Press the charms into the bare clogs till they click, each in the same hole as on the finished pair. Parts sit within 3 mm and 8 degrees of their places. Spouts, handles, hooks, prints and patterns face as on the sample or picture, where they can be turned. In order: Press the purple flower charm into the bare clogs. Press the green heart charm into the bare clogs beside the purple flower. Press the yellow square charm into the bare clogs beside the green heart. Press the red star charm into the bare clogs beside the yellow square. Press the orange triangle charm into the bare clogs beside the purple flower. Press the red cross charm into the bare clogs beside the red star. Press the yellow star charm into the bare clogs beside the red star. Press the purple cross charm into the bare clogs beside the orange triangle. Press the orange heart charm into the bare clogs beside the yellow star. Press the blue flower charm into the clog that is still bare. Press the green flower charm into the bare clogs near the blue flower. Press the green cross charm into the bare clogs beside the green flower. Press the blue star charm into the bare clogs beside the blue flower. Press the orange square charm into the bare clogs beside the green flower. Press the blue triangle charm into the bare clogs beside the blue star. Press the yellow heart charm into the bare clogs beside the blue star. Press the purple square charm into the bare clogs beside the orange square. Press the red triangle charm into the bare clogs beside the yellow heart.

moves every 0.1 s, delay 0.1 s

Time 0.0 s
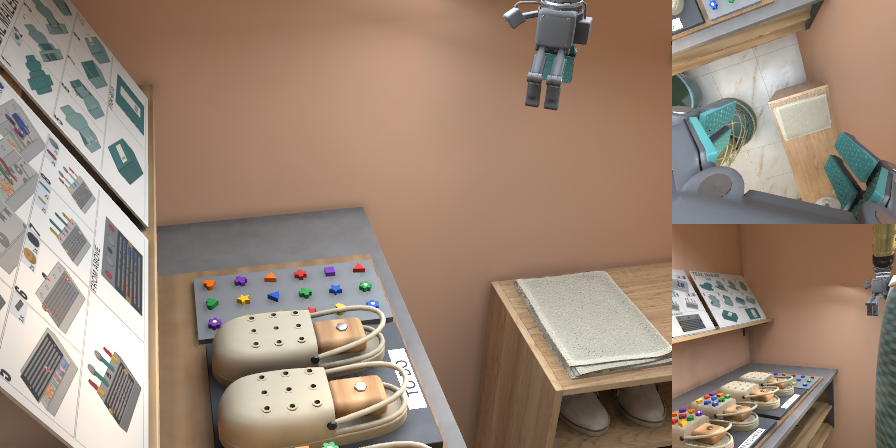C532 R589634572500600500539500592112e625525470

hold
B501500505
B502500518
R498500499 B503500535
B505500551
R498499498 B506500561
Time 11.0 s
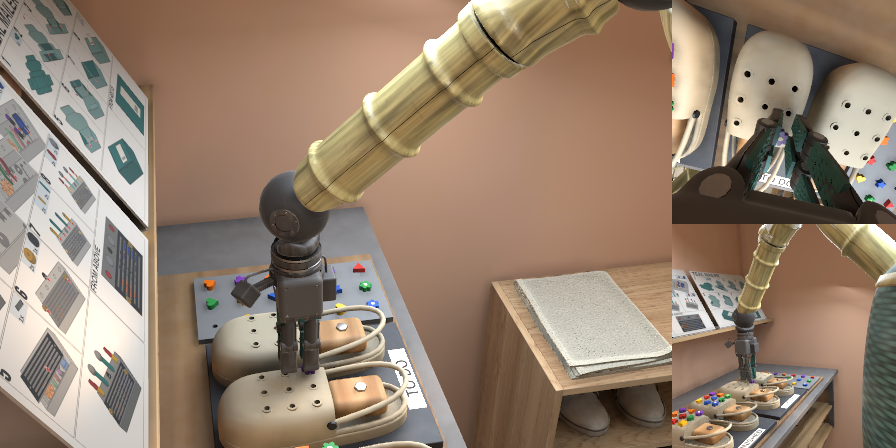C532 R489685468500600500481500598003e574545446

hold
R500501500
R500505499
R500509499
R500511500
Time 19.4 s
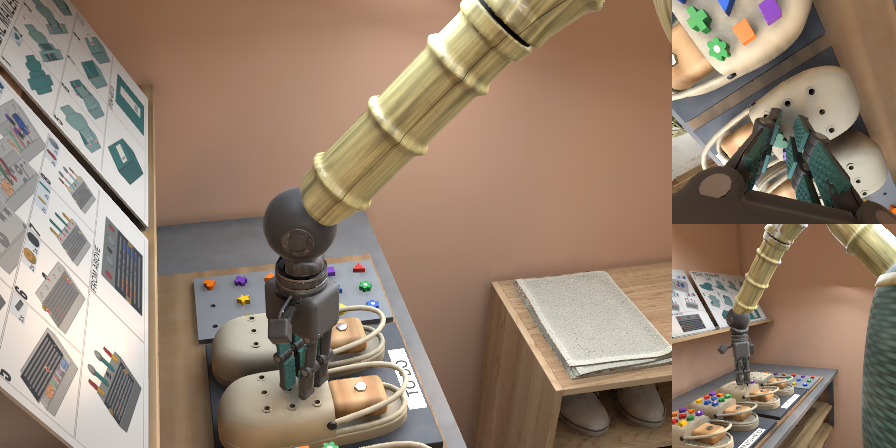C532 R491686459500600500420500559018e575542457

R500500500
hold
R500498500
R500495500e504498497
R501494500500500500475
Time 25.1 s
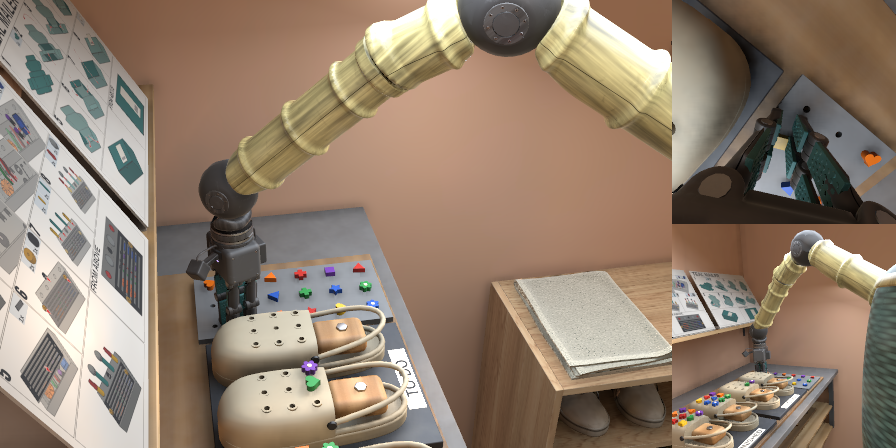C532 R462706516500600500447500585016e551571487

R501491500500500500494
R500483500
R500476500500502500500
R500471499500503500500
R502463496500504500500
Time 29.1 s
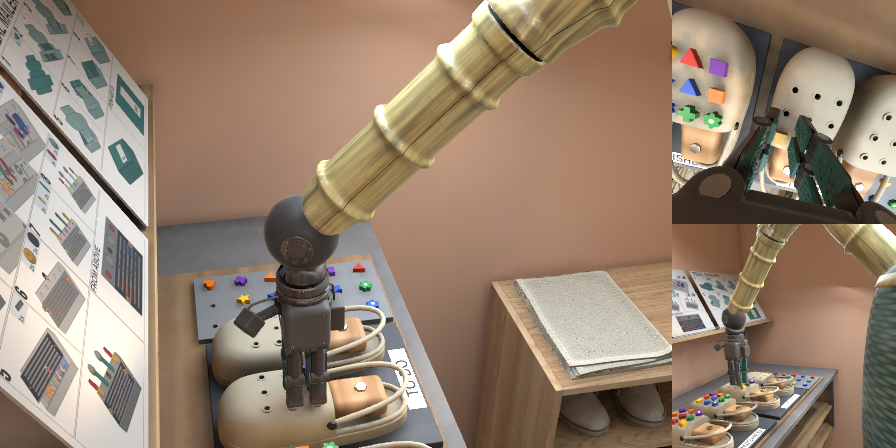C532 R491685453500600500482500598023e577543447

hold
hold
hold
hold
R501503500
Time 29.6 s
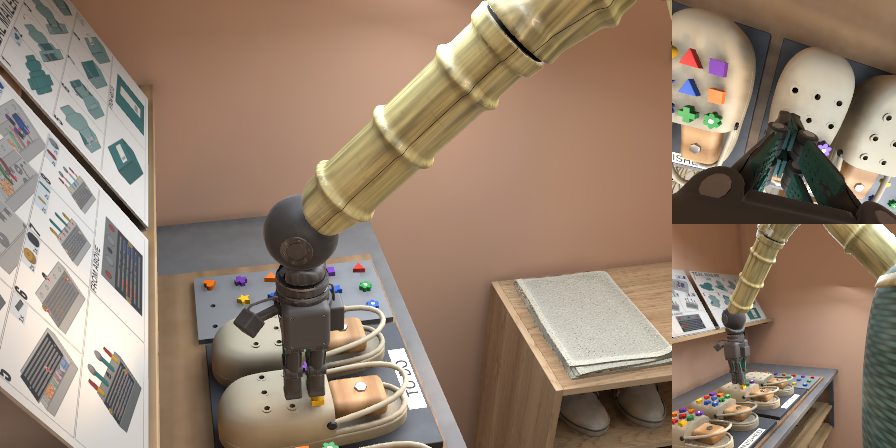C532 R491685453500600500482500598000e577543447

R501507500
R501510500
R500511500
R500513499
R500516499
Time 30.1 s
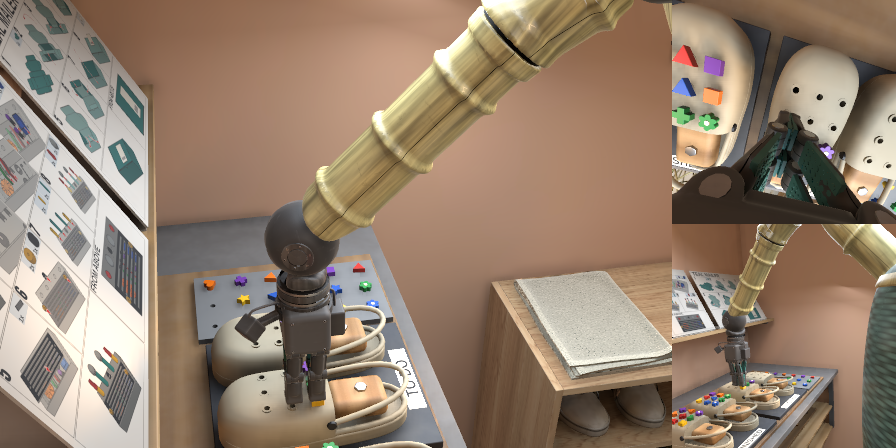C532 R492687453500600500482500598000e576544447

R500517499
hold
hold
R500504500
R500493502499500501523
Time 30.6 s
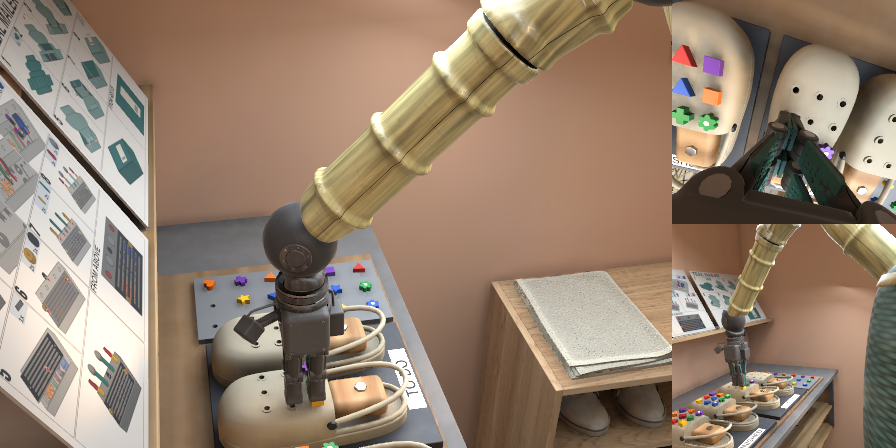C532 R491687453501600500482500598000e575544447

R499487514
R499485529500498500500
R498487543500497500500
R496490552500497500500
R496494556500496500500e498498534
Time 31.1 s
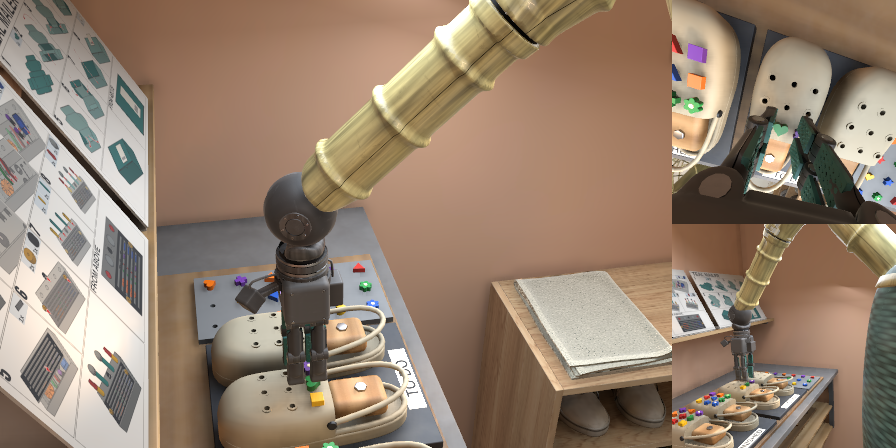C532 R491681464500600500480500598029e577541455

R497497557501496500500e496500534
R497499557501496500500e496502537
R496500557500497500500e496503538
R496501557500497500500
R496502556501496501500
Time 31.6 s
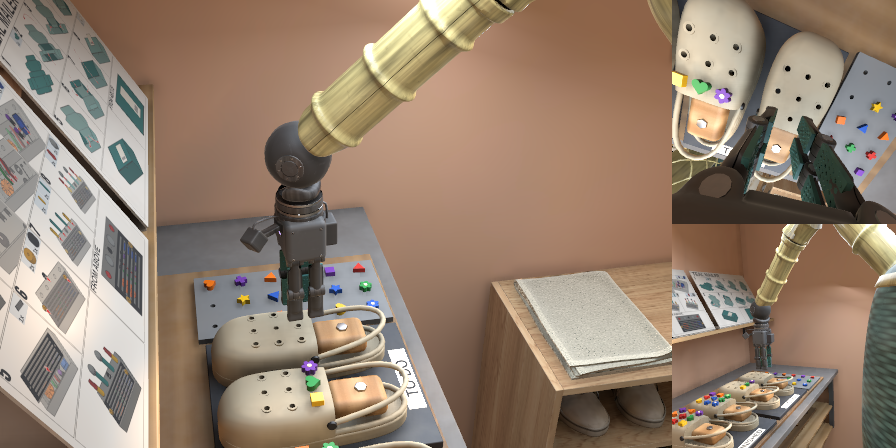C532 R489680495501600499473501596029e576541476

R497509553501496501500
R498520547501497500500
R498535532501497500500
R498544514501496500500
R499539503
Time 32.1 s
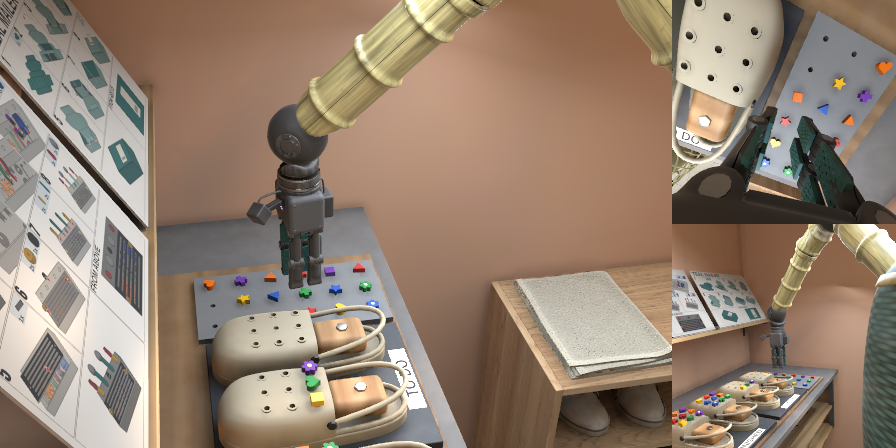C532 R488688521500600500467500594029e571548495

R500526499500498501500
R501512499
hold
R500500499
hold
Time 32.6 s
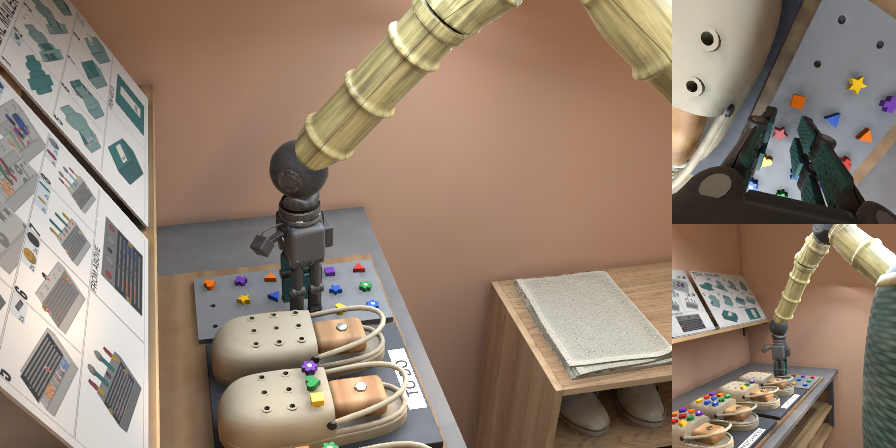C532 R488701522500600500464500593029e566555499

hold
hold
R500506500
R500512500
R500512500
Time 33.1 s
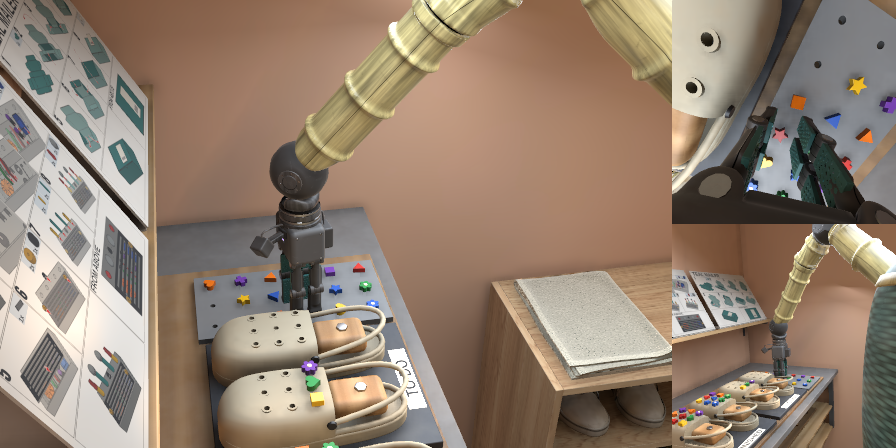C532 R488702522500600500464500593029e565555499

R500508500
R501503500
hold
R500499500500499500487
hold
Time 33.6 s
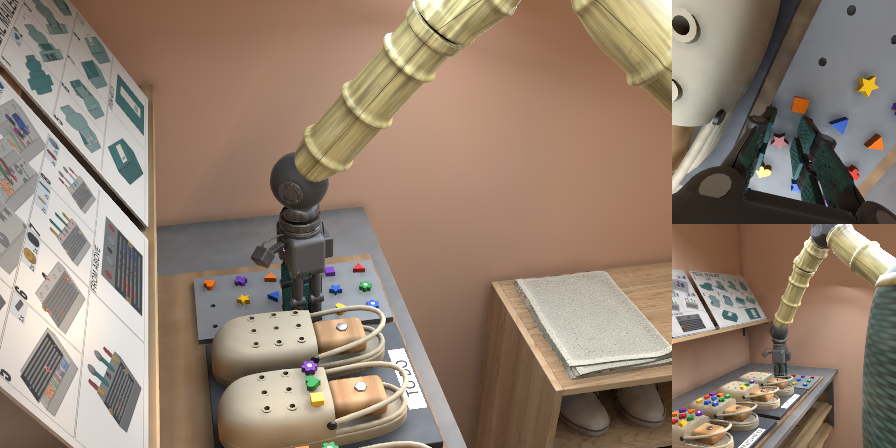C532 R488706522500600500464500593029e563558499

hold
hold
R500499499
R500492499501500500493
R500483500501500500504
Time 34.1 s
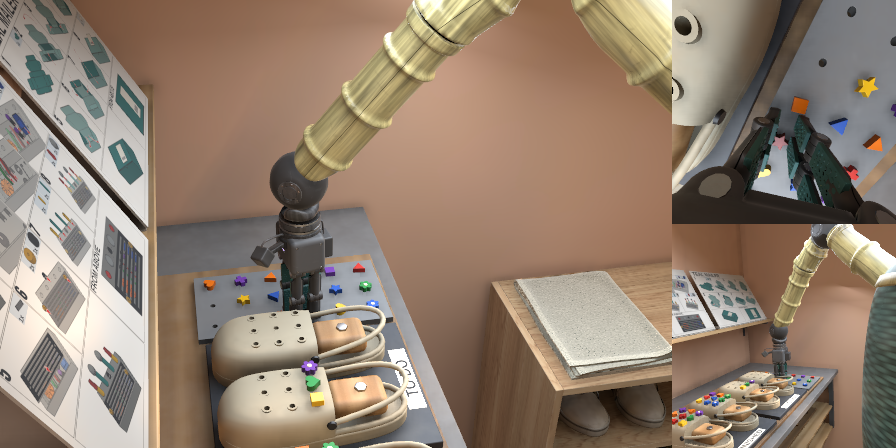C532 R487705522500600500463500593021e564558500

R501476500
R501471499500499500500
R500462497e517481493
R500455493500498499500e520478489
R499458477500498499500e517479482
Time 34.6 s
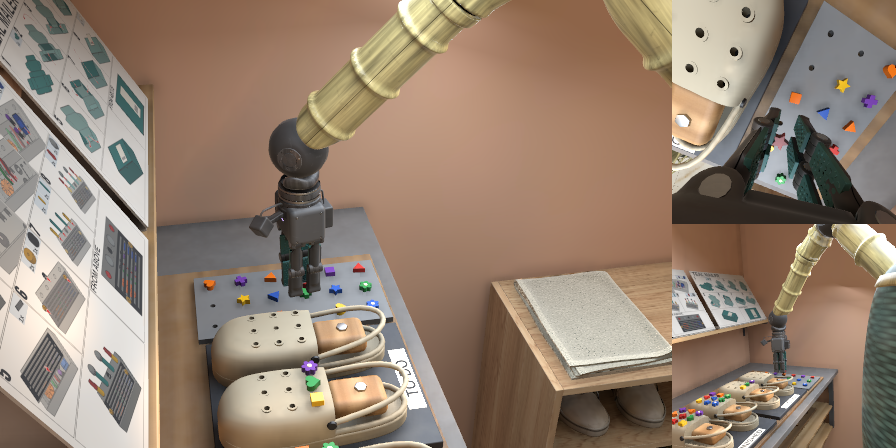C532 R487689522500600500462500592021e570550497

R498468461500498500500e513483474
R497483450500498500500e507489468
R498495445500498499500e501495468
R498500443499497499500e499497468
R497500443499497500500
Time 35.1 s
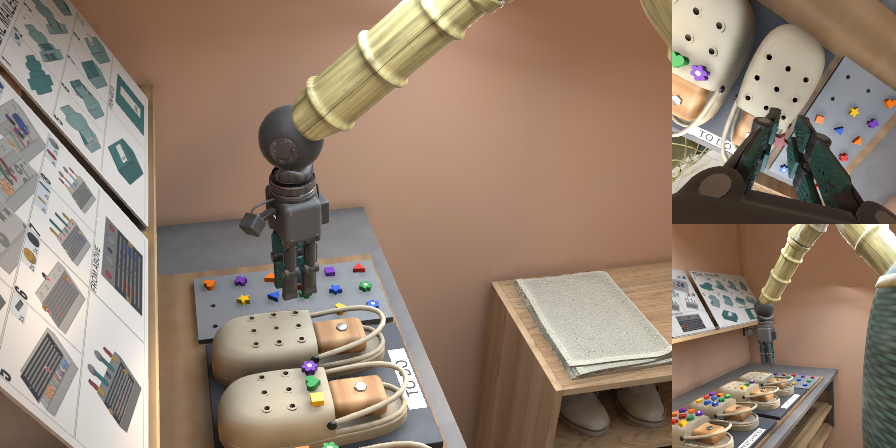C532 R486678498501600501458499591021e576542483

R498499444
R498500443500498500500
R498502444499498500500
R498505445499498500500
R498507452499498500500
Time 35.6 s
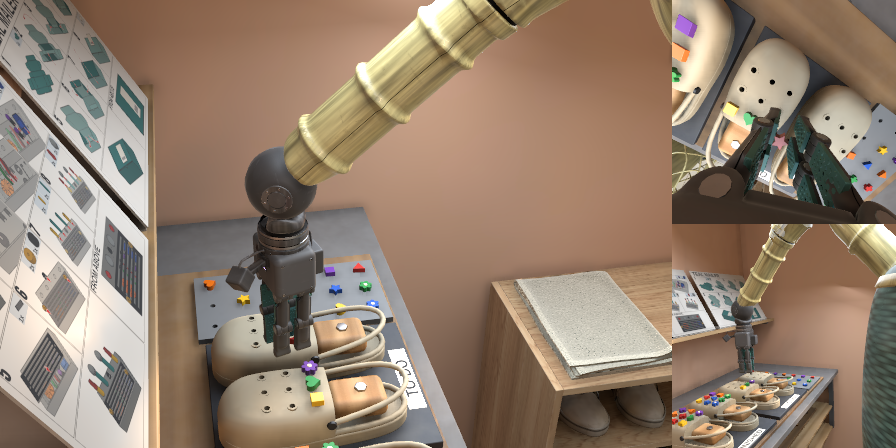C532 R485678468500600500455500589021e575542465

R498508459500498500500
R498508469
R499506480499499500500
R500503490499499500500
hold
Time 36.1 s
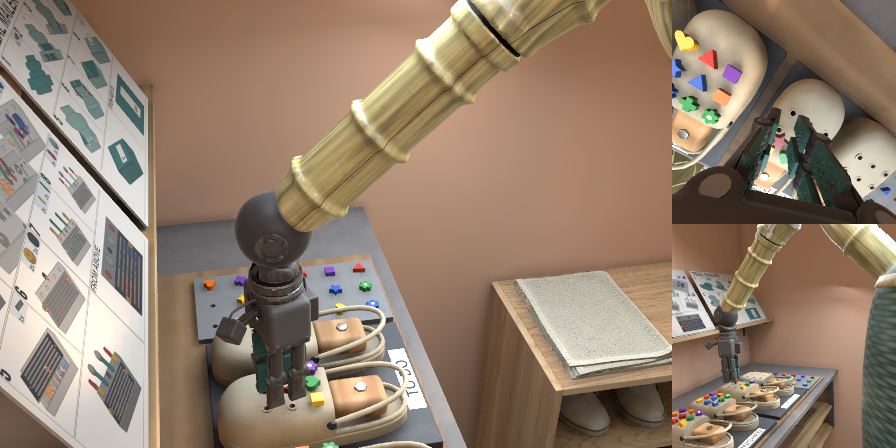C532 R484682451501600500452500588021e573545454

hold
hold
R500505500
R500510499
R500512499
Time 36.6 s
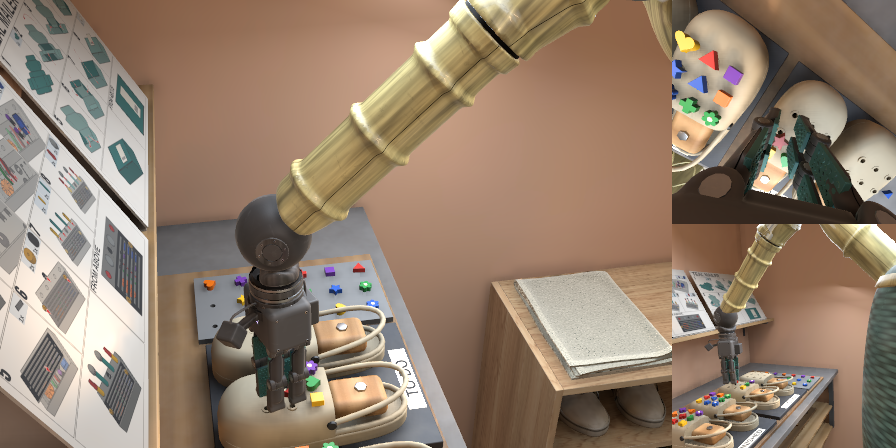C532 R484684450501600500452500588021e573545453

R500509499500500501510
R500504500500500501507
R501501500
R500500500
R500499500e500500496
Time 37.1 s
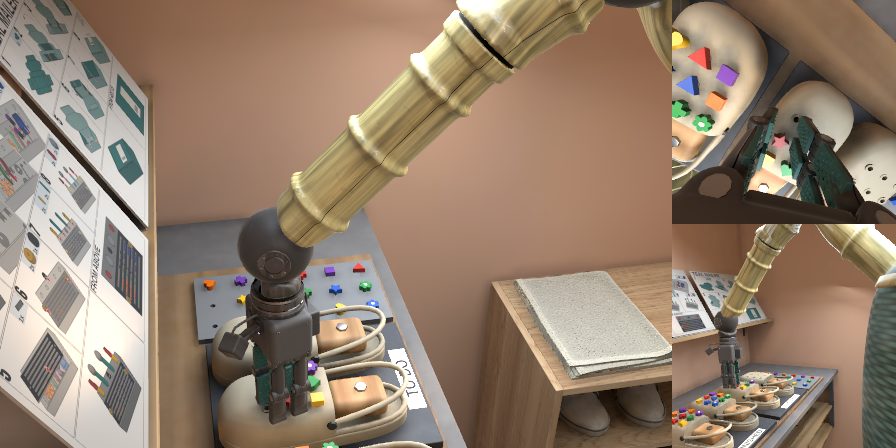C532 R484687450500600500452500588028e571547453

R500494500
R500490499
R500493500
hold
R500500500
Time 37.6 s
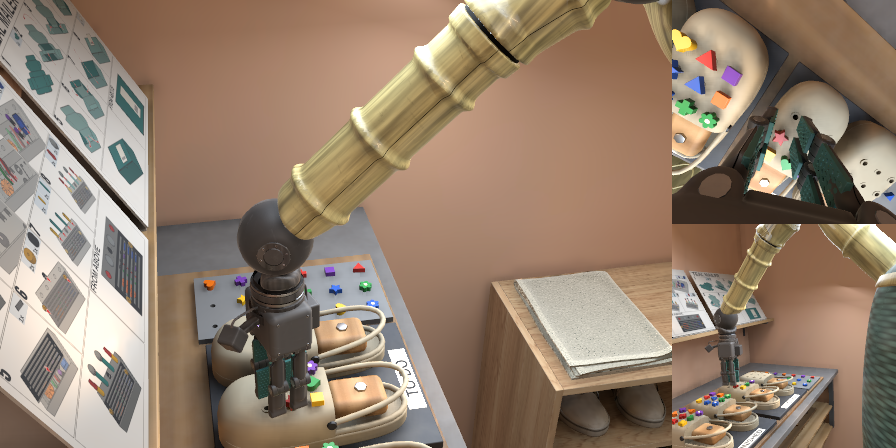C532 R484684450500600500452500588028e573545452

hold
R501499500500500500472
hold
R500500500
hold
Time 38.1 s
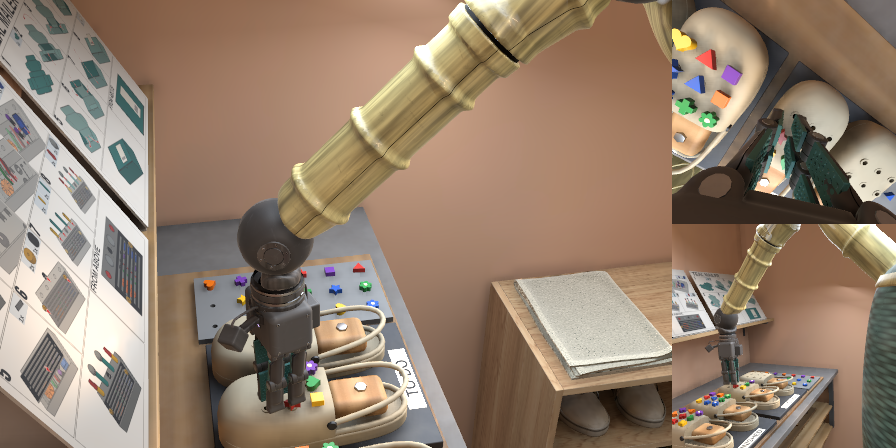C532 R484684450500600500452500588002e573545453

R500501499
R500504499
R500507499
R500509499
R500510500
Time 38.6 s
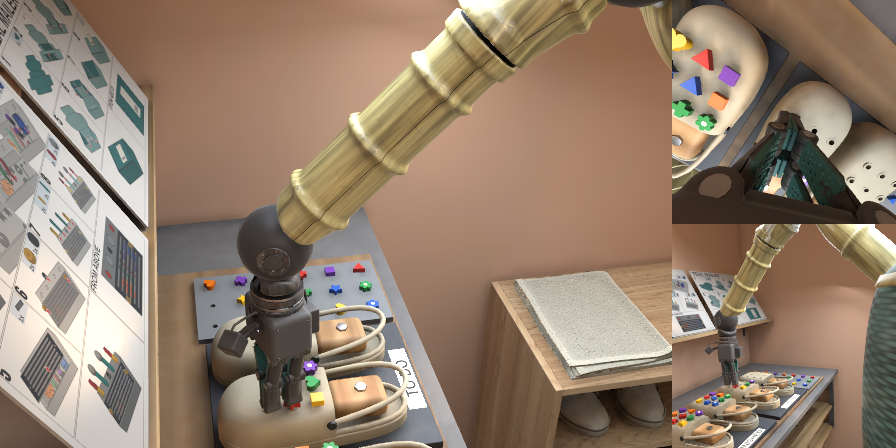C532 R484686450500600500452500588000e572546452

R501514500
R500517500
R501517500
hold
hold
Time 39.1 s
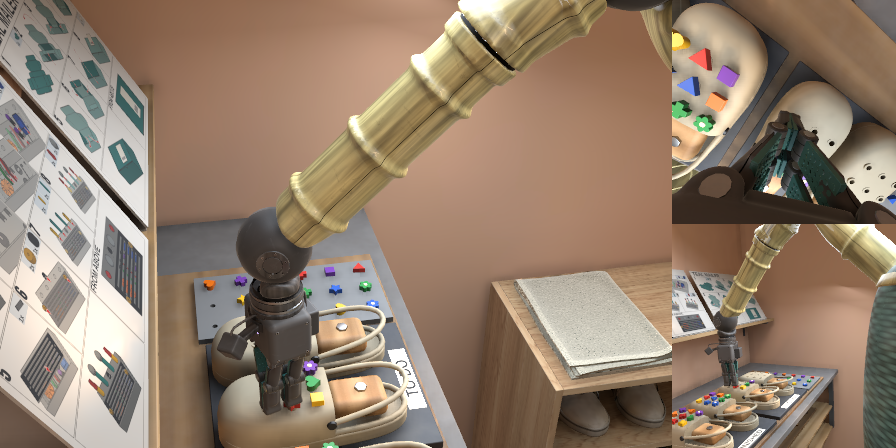C532 R484687450500600501452499588000e571547452

R501504500
R500494502499500500521
R499489514499502500500
R497487528500505501500
R495492541500506500500
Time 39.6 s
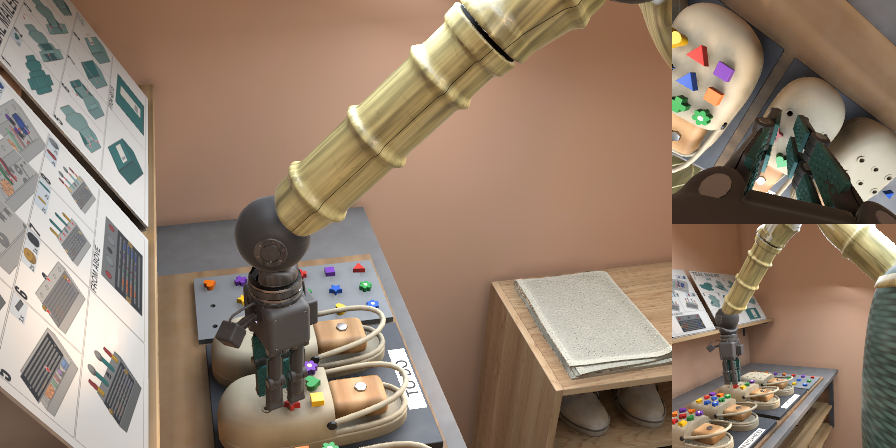C532 R483684454500600500454500589028e572546454

R492497550500507500500
R492499554500508500500
R493499554500508500500e494504525
R493499554500508500500
R492500554501508500500
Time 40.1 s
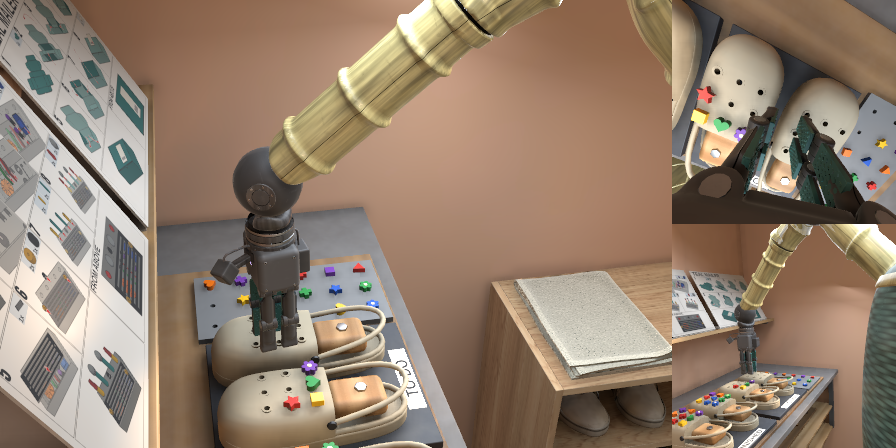C532 R480682482500600500466501594027e570546468

R492501554501508500500
R492500554501508500500
R493499554500508500500
R493500554500508501500
R493504554501508501500
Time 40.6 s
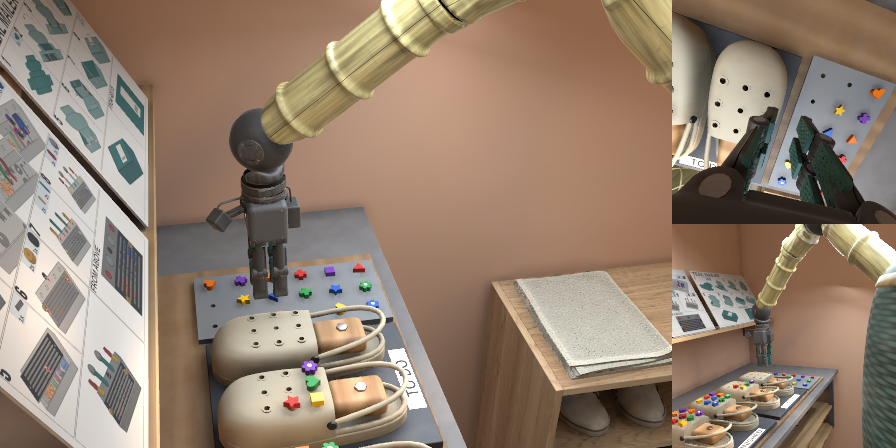C532 R476682511500600499481501598027e567550483

R493509552501507500500
R493516550501507500500e487521523
R493522548500508500500e485524522
R494529542500508500500e485526522
R495531536501508500500
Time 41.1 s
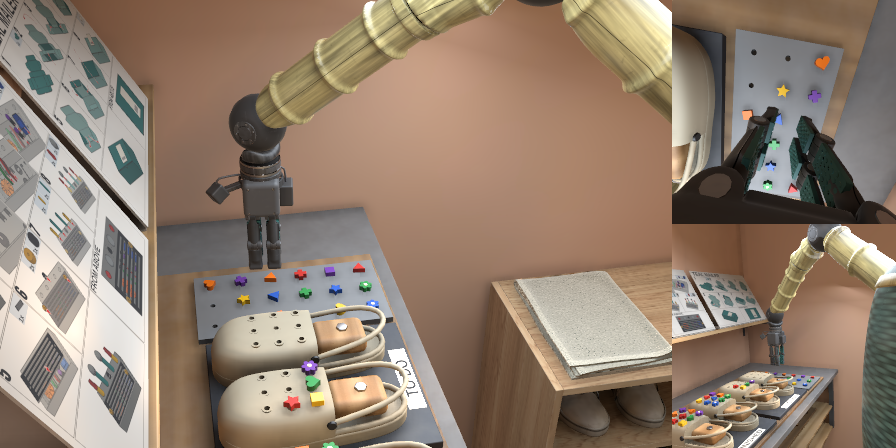C532 R472690538501600499495501600027e561560498

R497527526501506501500
R498518515501504501500
R500509506
R500502501
hold
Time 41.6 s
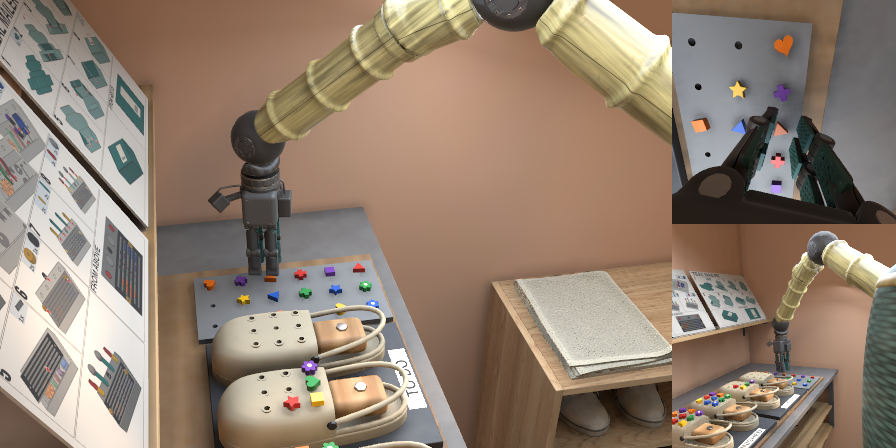C532 R471701549500600500504500600027e556570505

hold
R500507499
R500513500
R500513500
R500507500
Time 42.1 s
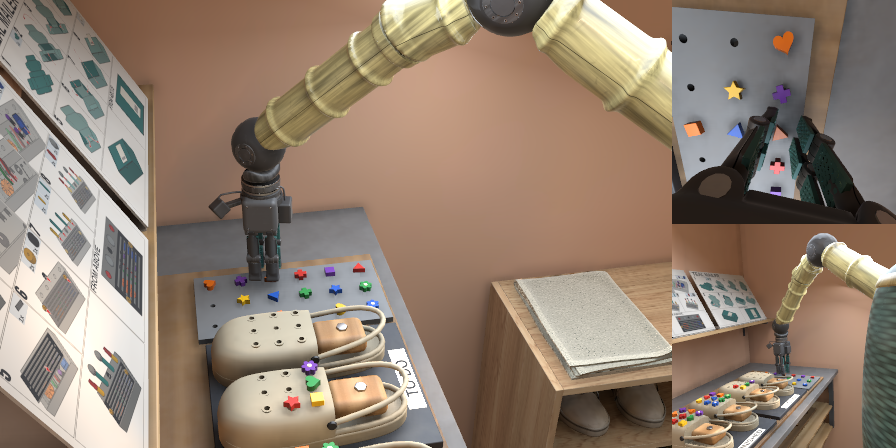C532 R471704549500600500503500600027e555572506

R500503499
hold
hold
R500499500500500500486
hold
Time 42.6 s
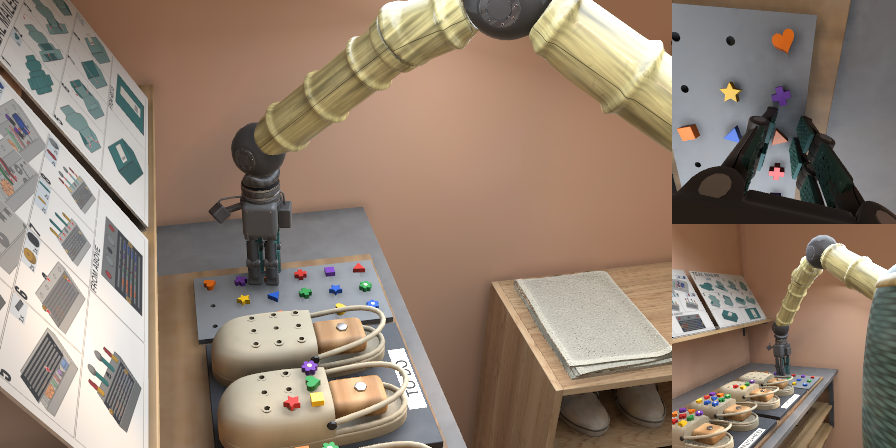C532 R471706549500600500503500600027e554573506

hold
hold
R500499499
R500492499500500500493
R501483498500500500504
R502478492500501500500
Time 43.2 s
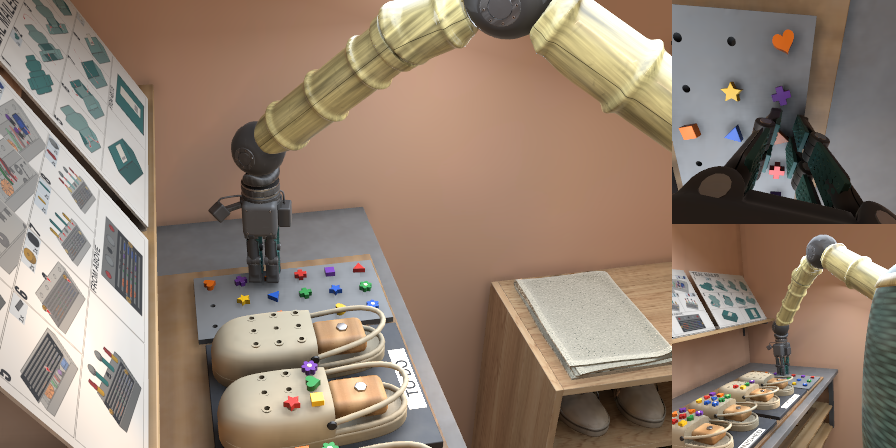C532 R470705549500600500503500600018e555572506

R503476485500503500500
R504472476500504500500
R504466468500505500500
R506466461500505499500
R507469455500505499500
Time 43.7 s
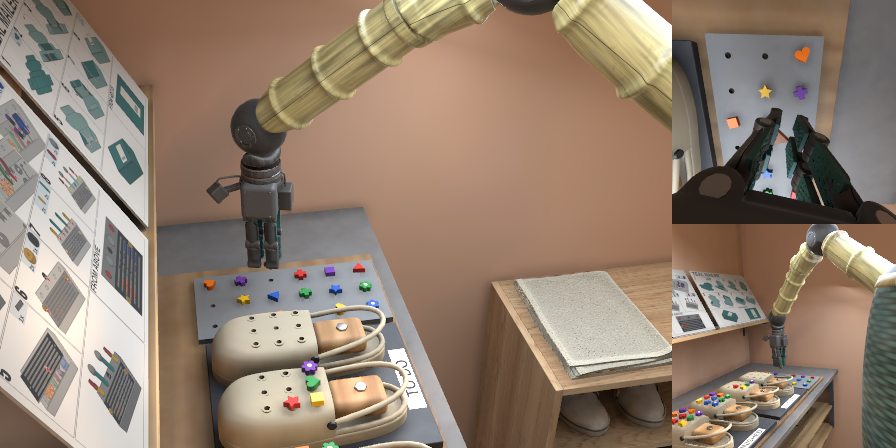C532 R472691539500600500509500600018e560561497

R508477451500505500500
R508484448499504500500
R508491446499504499500e508487461
R508496446500505499500e506491459
R508500445500505500500e507493460
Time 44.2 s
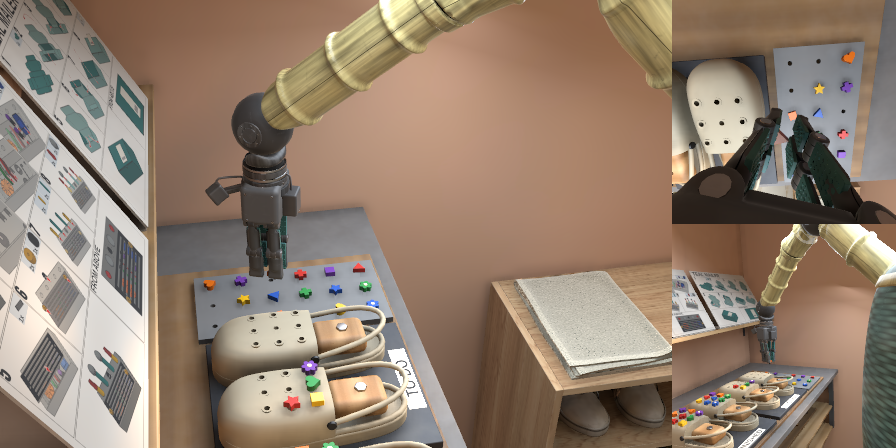C532 R476679513500600500518500598018e566550477

R508500445499505500500e508494462
R509502445499505500500
R508503447499504500500
R507505452500504500500
R506505460500505499500
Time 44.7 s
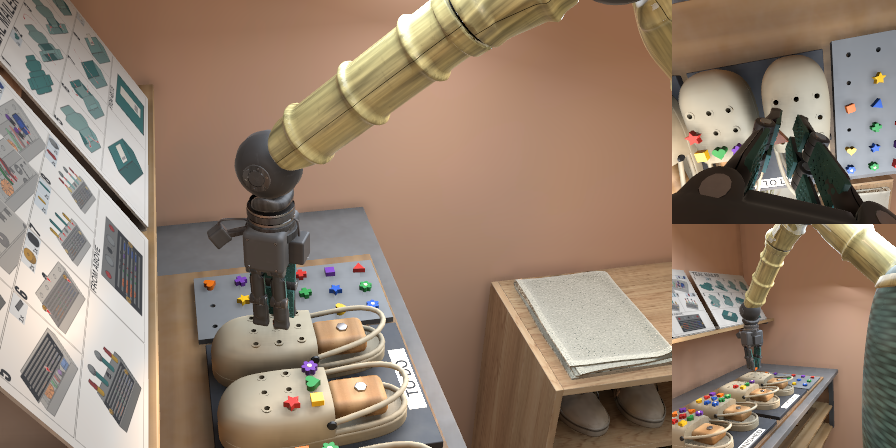C532 R480680483500600500527500596018e570547456

R505505470499504499500
R503504480499502500500e502499494
R502502490e501498501
R501500497500501500500e500499502
Re500500502
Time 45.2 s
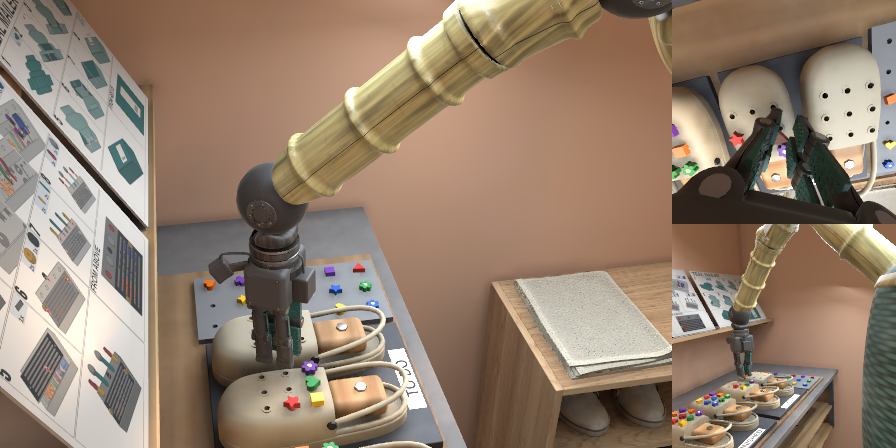C532 R482682469500600500532500595018e572547447

hold
R500500500
R500504501500499500500
R499509501
R499511500
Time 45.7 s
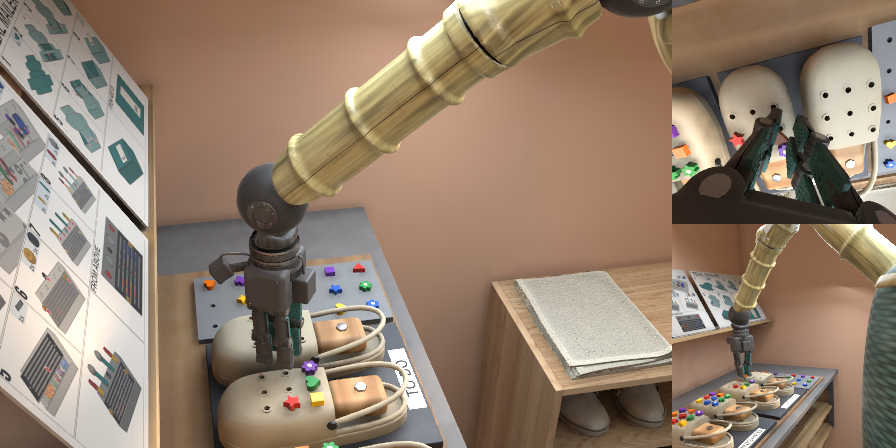C532 R482683469500600500532500595018e571548448

R500510500500500500510
R501506500500500500507
hold
hold
R500499499
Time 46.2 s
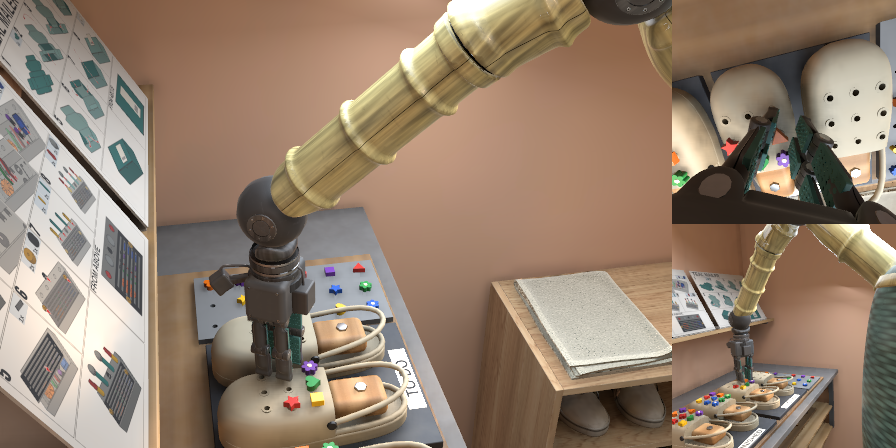C532 R482687469500600500532500595025e569549449

R500494499
R500490500
R500492500
hold
hold
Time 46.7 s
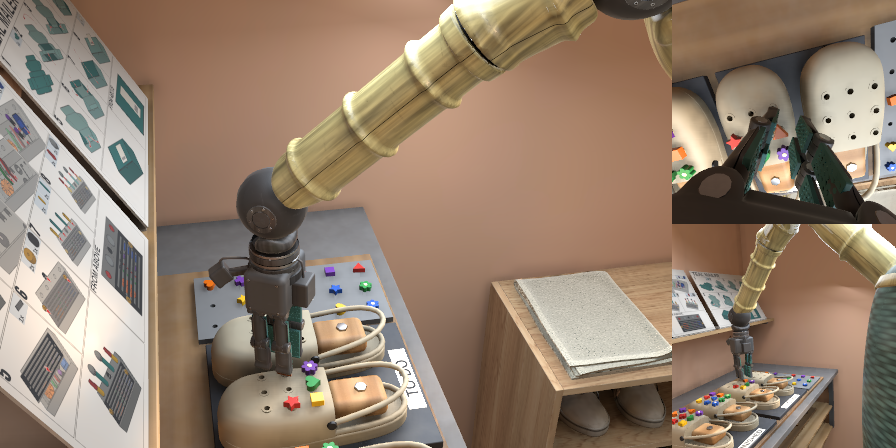C532 R482684469500600500532500595025e571548449

hold
R501500500
hold
R501500500
hold
hold
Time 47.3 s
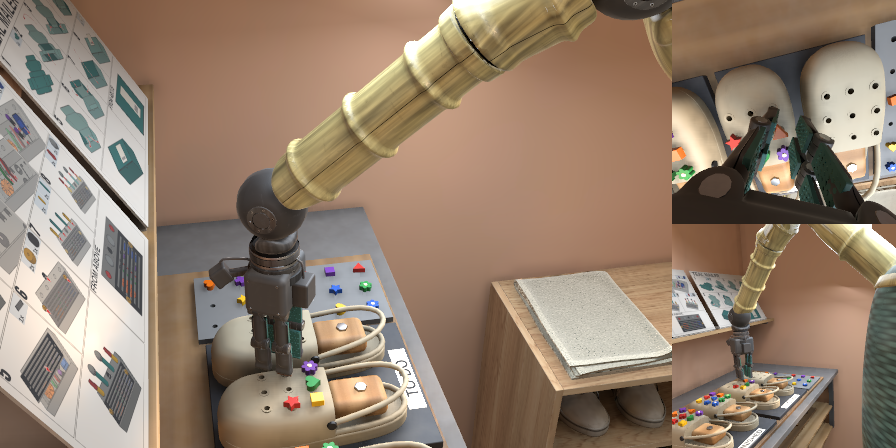C532 R482685469500600500532500595025e571548449

hold
R500500500500500500475
hold
hold
hold
R499501500
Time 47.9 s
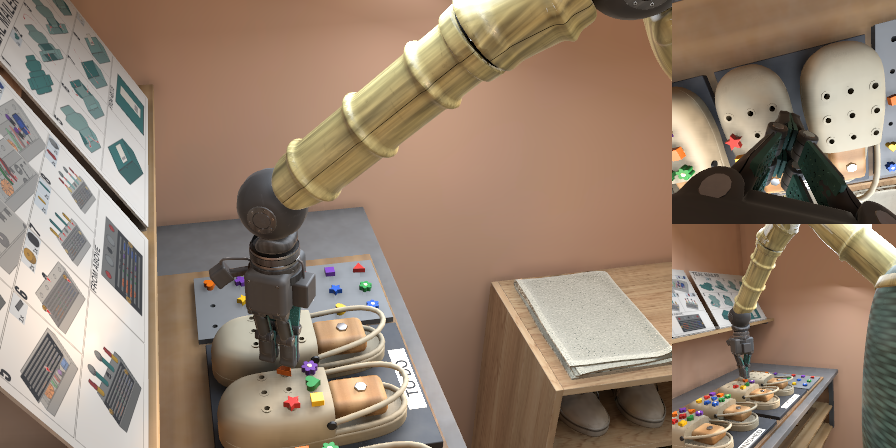C532 R482685469500600500532500595000e571548449

R496505499
R496509499
R498511499
R499511500
R499515500
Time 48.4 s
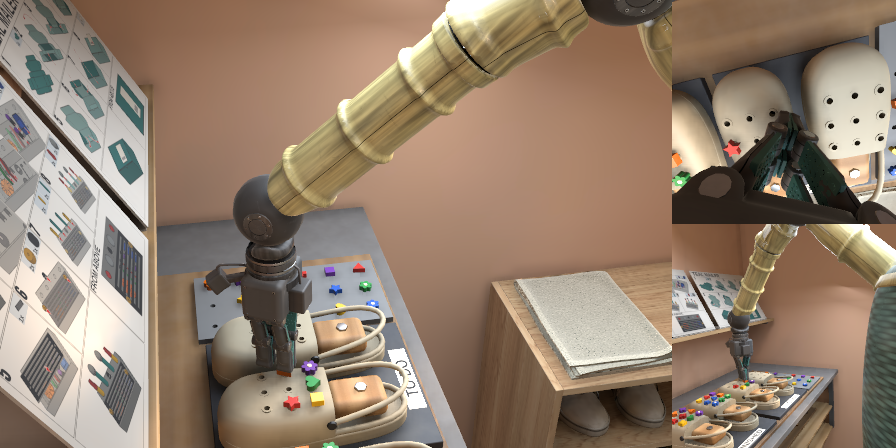C532 R481687469500600500532500595000e569550449

R499517500
hold
hold
R499504499
R499494501500499501523
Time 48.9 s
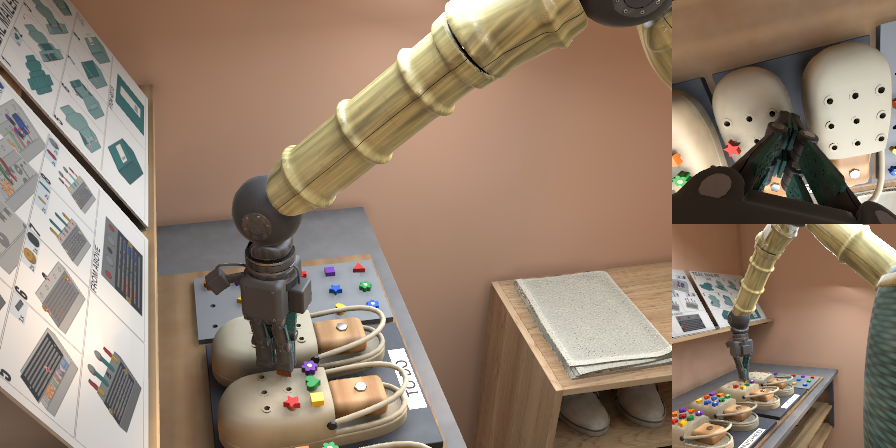C532 R481687469501600500532500595000e568550450

R500489511500497501500
R501488523500496501500
R501492536500494501500e500495523
R500496545500492500500
R500498551500492500500
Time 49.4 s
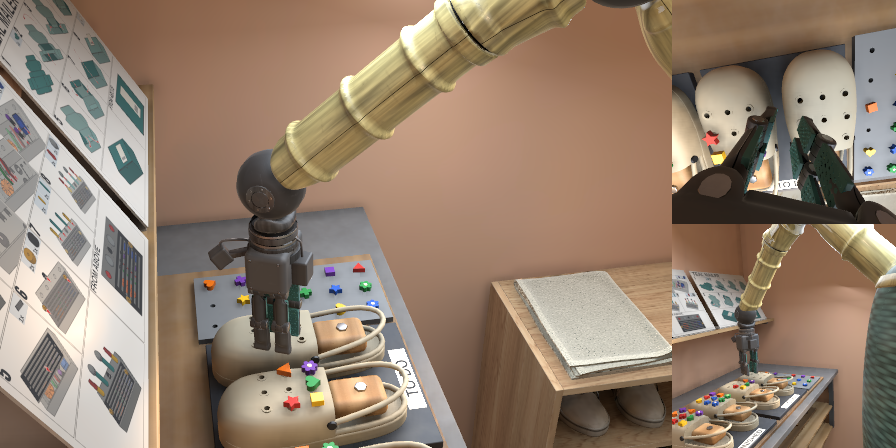C532 R481683481500600500525500597029e570548456

R501499553500492500500
R501499555501492500500
R501500554501492500500
R501501554500492500500
R501501554500492500500
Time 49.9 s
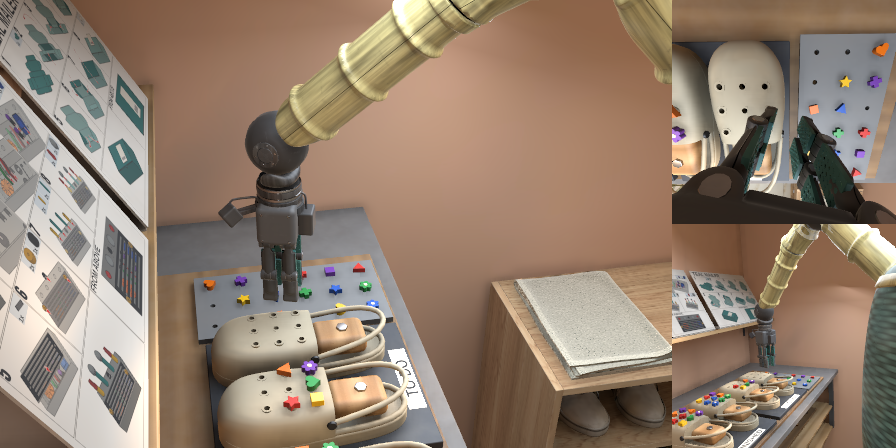C532 R482682509501600500510500600029e569548477

R501506553501492500500
R501512551501492501500
R501520548501492501500
R501525546500493500500e491520533
R500528538500493500500e490521528
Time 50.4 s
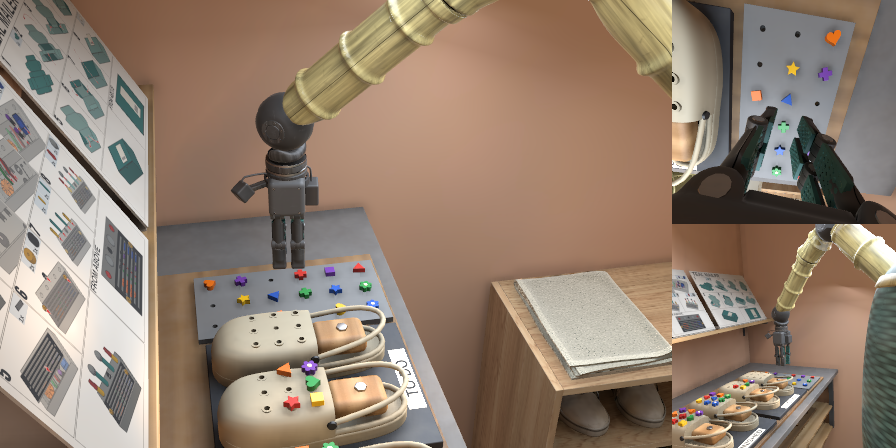C532 R482689537500600500494500600029e568553500

R500527528501492500500
R501521519501493500500
R500514512501496501500
R500507505
R501502501500499500500
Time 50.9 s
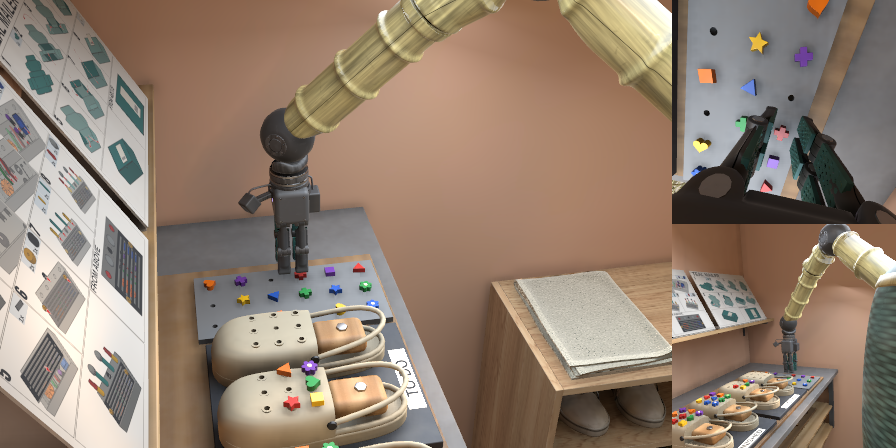C532 R482701550500600500484500599029e564563512

hold
hold
hold
hold
R499499499
R499499498
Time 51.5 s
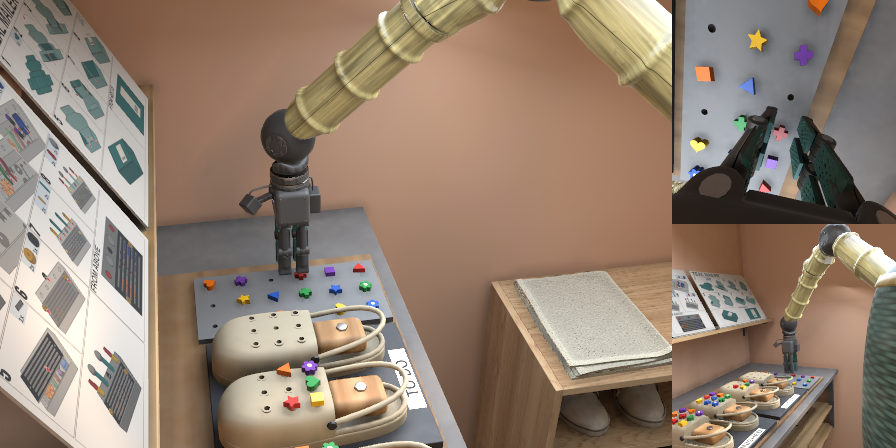C532 R482701550500600500483500599029e564563513

hold
hold
hold
R500506500500501500500
R500512500
R500513500500501500500
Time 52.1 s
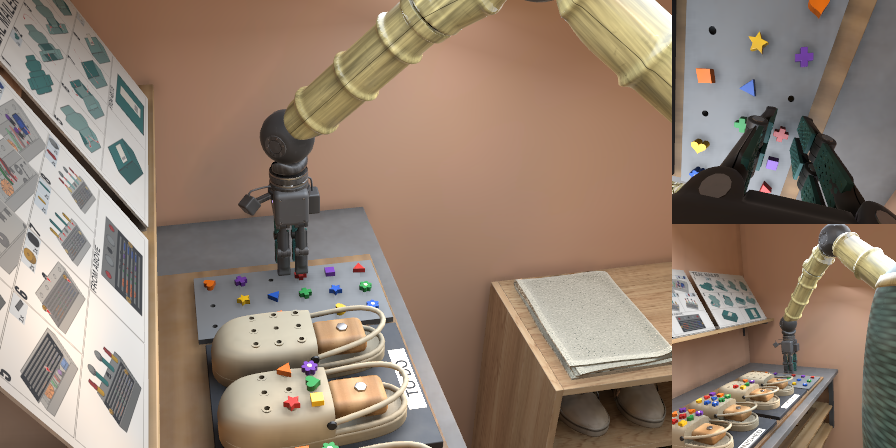C532 R482701549500600500484500599029e563564512

R500509500
hold
hold
R500499499500500500486
hold
